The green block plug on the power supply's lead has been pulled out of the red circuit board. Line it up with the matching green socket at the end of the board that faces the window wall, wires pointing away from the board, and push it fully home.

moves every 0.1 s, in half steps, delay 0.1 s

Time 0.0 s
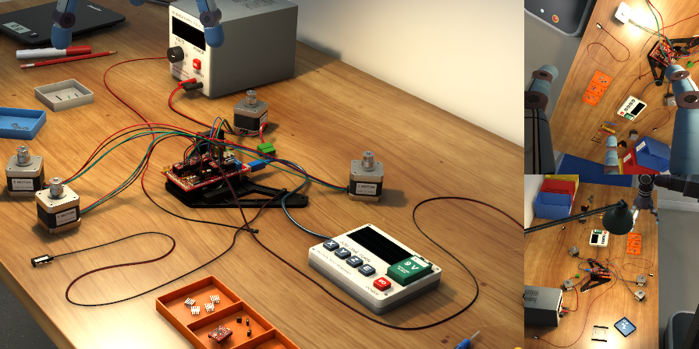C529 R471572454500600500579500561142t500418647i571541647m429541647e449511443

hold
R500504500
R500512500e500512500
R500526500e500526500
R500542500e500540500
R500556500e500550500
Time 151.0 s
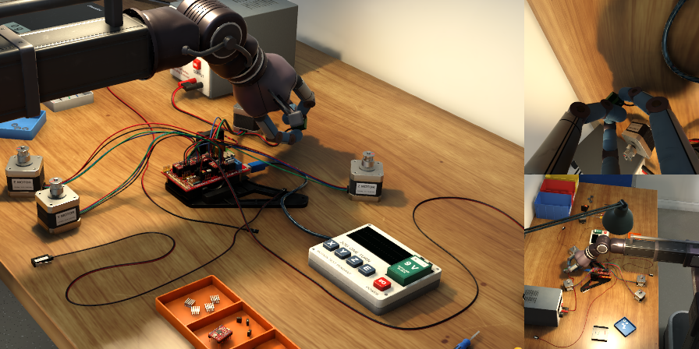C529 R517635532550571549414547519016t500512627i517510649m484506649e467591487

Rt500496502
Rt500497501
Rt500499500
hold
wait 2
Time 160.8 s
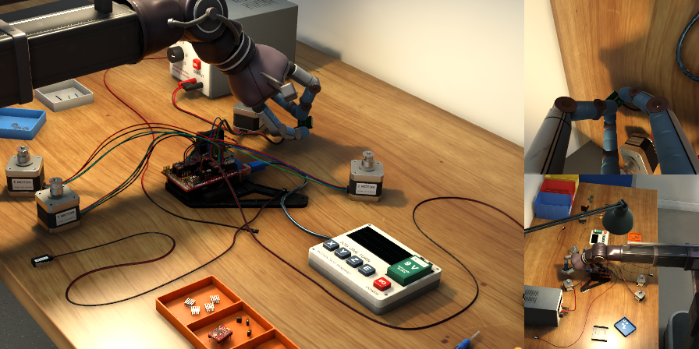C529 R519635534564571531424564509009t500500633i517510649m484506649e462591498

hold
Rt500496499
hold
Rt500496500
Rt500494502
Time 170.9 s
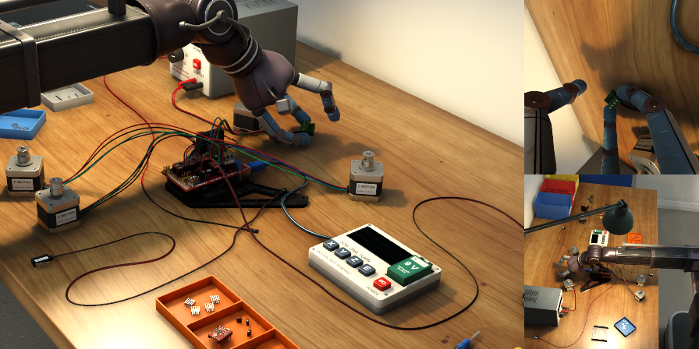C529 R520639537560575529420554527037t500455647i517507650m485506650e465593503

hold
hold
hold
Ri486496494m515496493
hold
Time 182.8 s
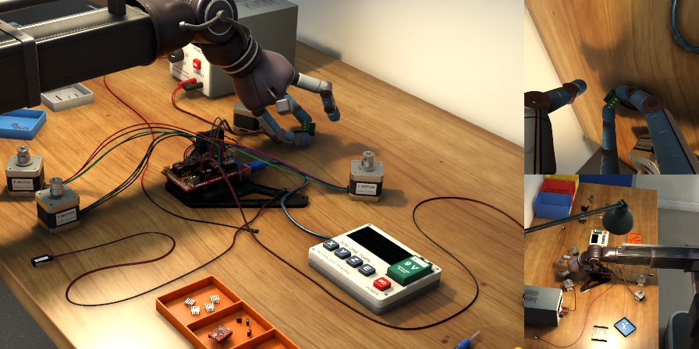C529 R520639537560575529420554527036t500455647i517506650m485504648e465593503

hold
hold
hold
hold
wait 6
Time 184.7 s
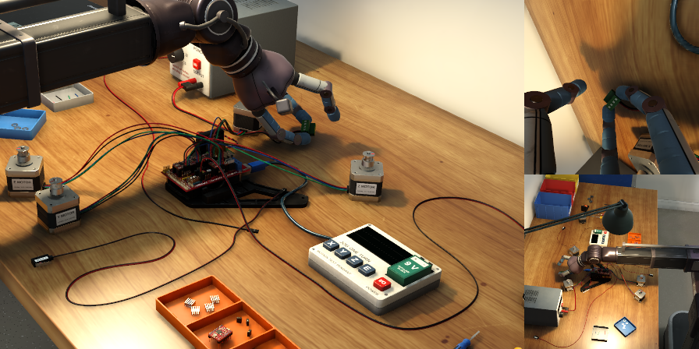C529 R520639537560575529420554527036t500455647i517506650m485504648e465593503

hold
hold
hold
hold
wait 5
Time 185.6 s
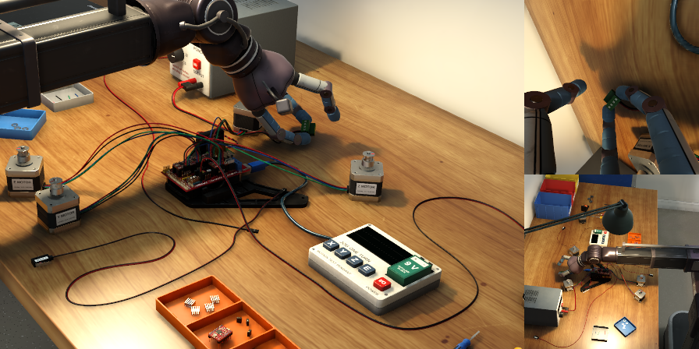C529 R520639537560575529420554527036t500455647i517506650m485504648e465593503

hold
hold
hold
hold
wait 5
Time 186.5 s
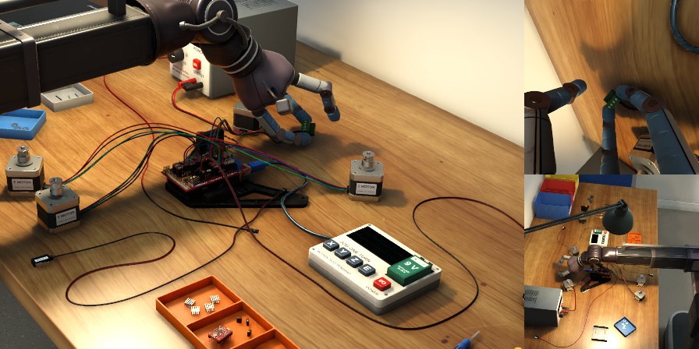C529 R520639537560575529420554527036t500455647i517506650m485504648e465593503

hold
hold
hold
hold
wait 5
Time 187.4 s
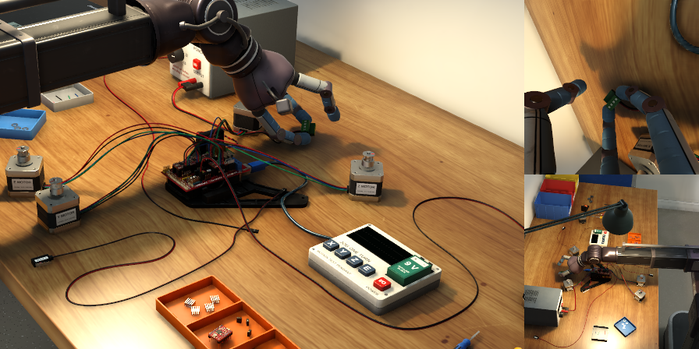C529 R520639537560575529420554527036t500455647i517506650m485504648e465593503

hold
hold
hold
hold
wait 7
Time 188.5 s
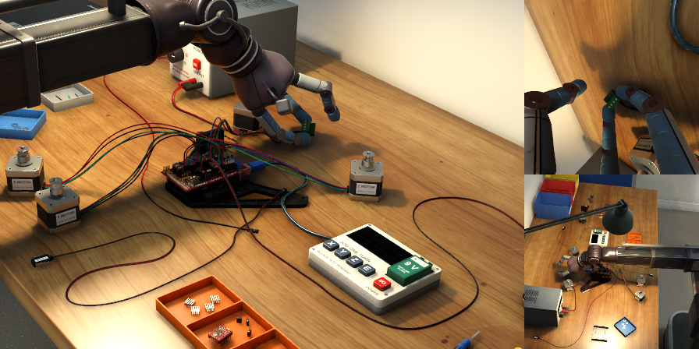C529 R520639537560575529420554527036t500455647i517506650m485504648e465593503

hold
hold
hold
hold
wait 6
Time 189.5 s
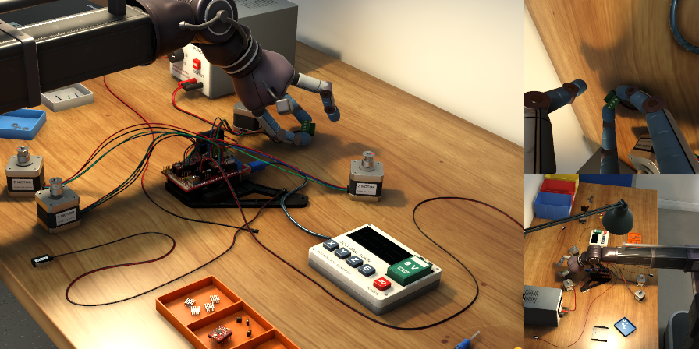C529 R520639537560575529420554527036t500455647i517506650m485504648e465593503

hold
hold
hold
hold
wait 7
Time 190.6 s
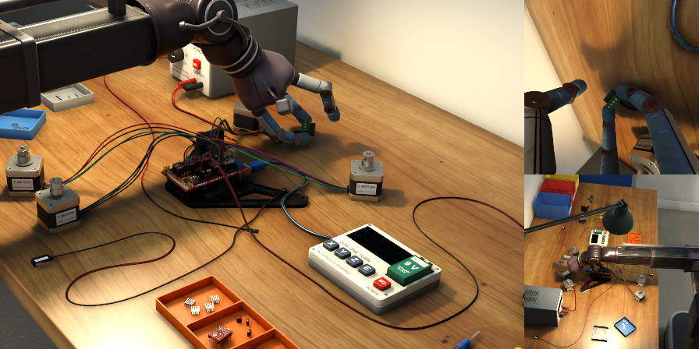C529 R520639537560575529420554527036t500455647i517506650m485504648e465593503

hold
hold
hold
hold
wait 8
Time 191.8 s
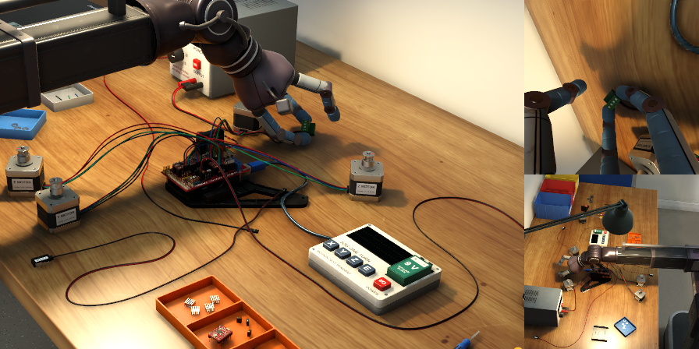C529 R520639537560575529420554527036t500455647i517506650m485504648e465593503

hold
hold
hold
hold
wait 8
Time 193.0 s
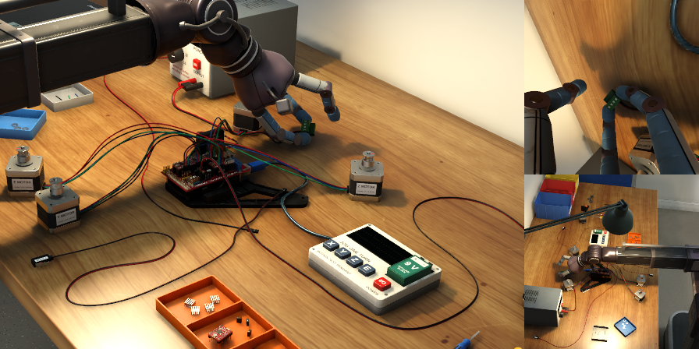C529 R520639537560575529420554527036t500455647i517506650m485504648e465593503

hold
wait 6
R500494500
R500480500e500480498
R500460500e497464496
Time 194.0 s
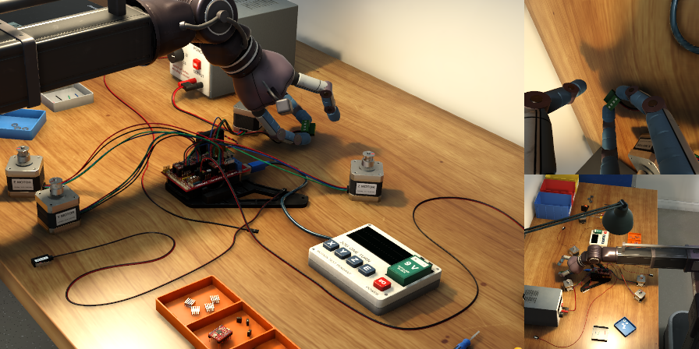C529 R520639537560575529420554527036t500455647i517506650m485504649e465593503

R500442498e497450496
R500434498e495444495
R500438500e497444496
R500450500e502450500
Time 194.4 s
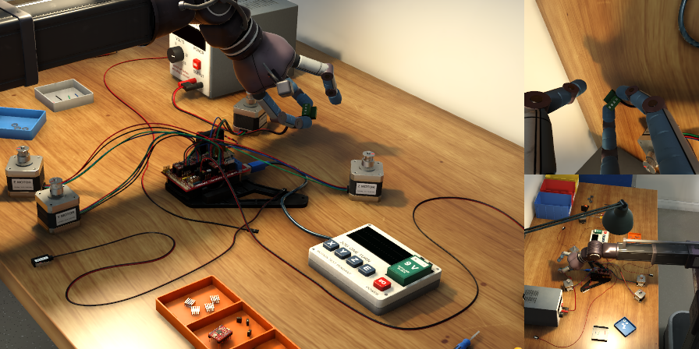C529 R520631537561574529421554527036t500455647i517506650m485504648e464586502

R500470500
hold
hold
hold
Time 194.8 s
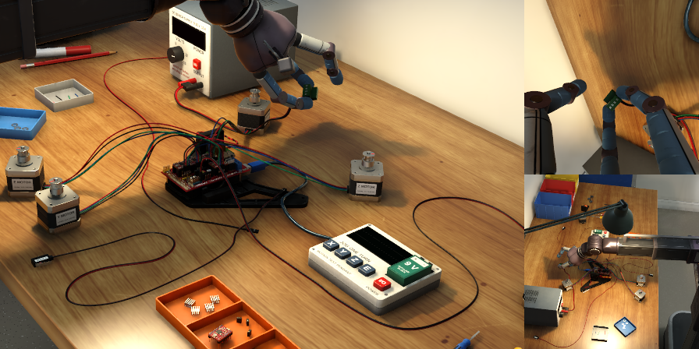C529 R520625537560575529420554527036t500455647i517506650m485504648e465579502

R500498500
hold
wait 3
R501518496498504514500
R503534491495510529500
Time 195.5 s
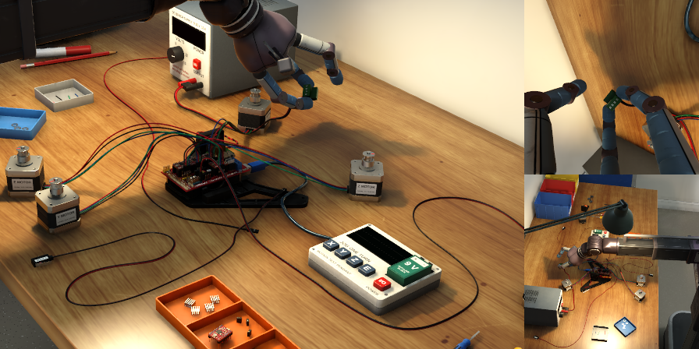C529 R520625537560574529420554527036t500455647i517506650m485504648e465579502

R504544487494516537500
R504542485494522539500
R499534484495530533500
R498528486493534530500
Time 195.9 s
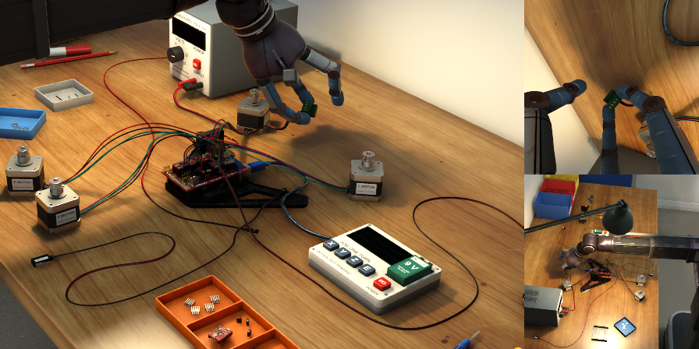C529 R520632535548585522414540532036t500455647i517506650m485504648e472579505

R494522489488538524500
R494518491483538519500
R495514493482540517500
R497510492482542515500
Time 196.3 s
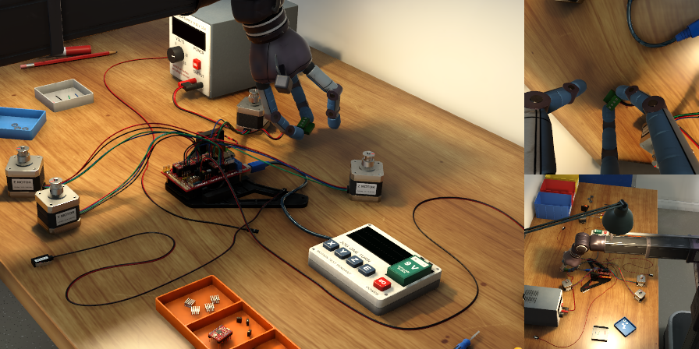C529 R519636533537593508417529548036t500455647i517505650m485504648e478579511

R497508492484542515500
R495506493486542514500
R494502491488544512500
R494500491489544510500
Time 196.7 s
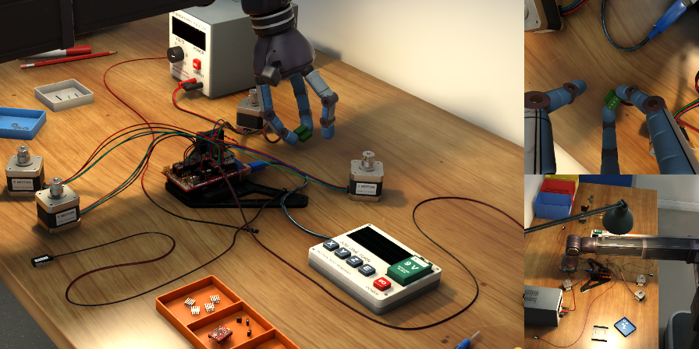C529 R518638531528595490429528565036t500455647i517505650m485504648e483579520

R494500491489546508500
R492498491489544508500
R493498493491546508500
R495496493491544508500
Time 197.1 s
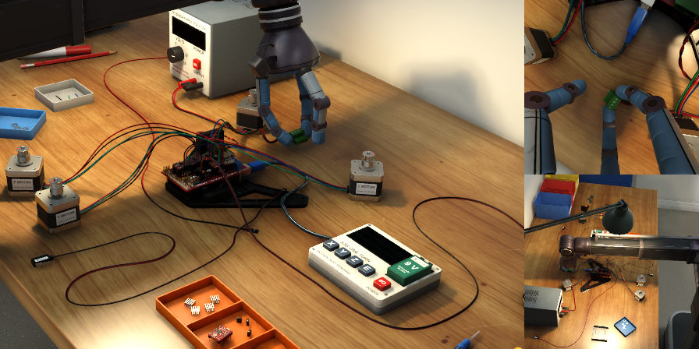C529 R517638529519596478448529580036t500455647i517505650m485504648e487579525

R495496493493546507500
R492496491493546505500
R491494491490546504500
R491492491488546502500
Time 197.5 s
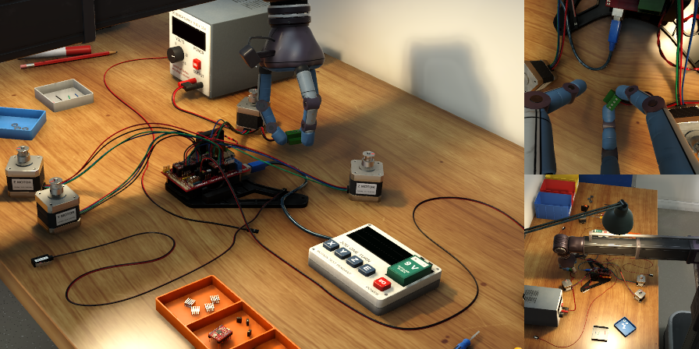C529 R516637527508595469470532590036t500455647i517505650m485504648e493579529

R491492493488544502500
R491492493490546500500
R489494494494546499500
R489496494496546499500
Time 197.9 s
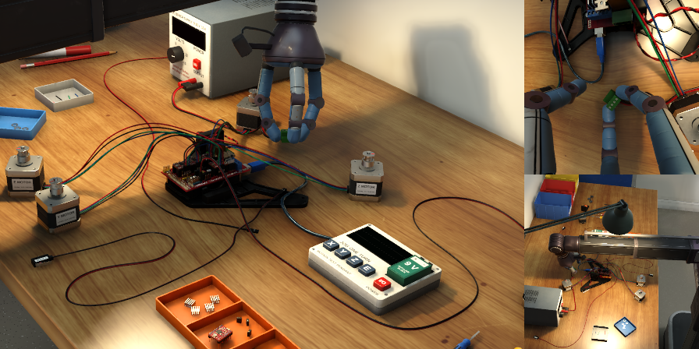C529 R514636526498593463495537593036t500455647i517505650m485504648e497579532

R491498491498546500500
R491500491500546500500
R489500492500546498500
R487500494500546498500
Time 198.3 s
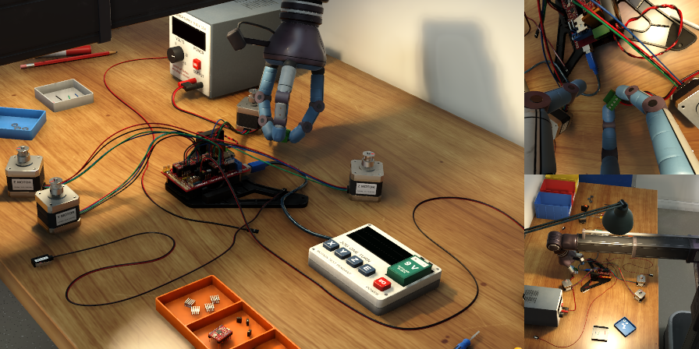C529 R512636524488592463521539590036t500455647i517505650m485504648e501579531

R487500494500546498500
R487500494500548498500
R487500494500548498500
R487500494500548498500
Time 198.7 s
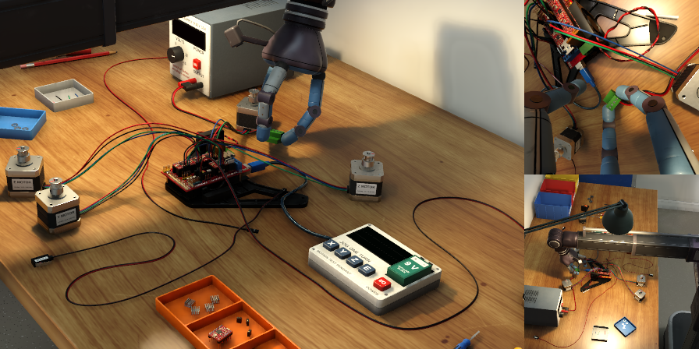C529 R509636523479592467545539580036t500455647i517505650m485504648e503579527

R487500494498546498500
R487500496498544498500
R489500498498530498500
hold
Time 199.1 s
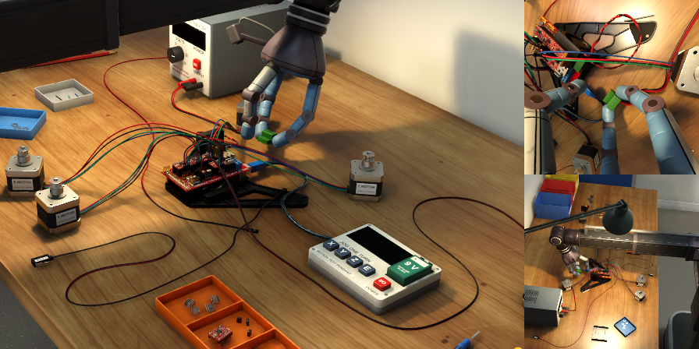C529 R507636523472592473566539564036t500455647i517505650m485504648e505579523

hold
hold
Rt500488500i491500496
Rt500485500i484496493
